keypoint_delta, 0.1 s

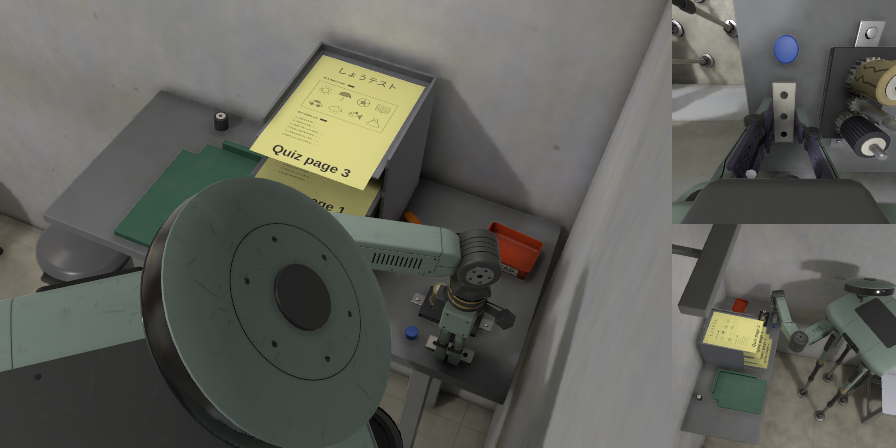R 263 1162 749, -1 100 0, 40 0 92, 25. Base. Camera 1982, 4 75 66, 100 -5 0

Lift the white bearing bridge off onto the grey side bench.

R500501500492500483508500518 B500500500
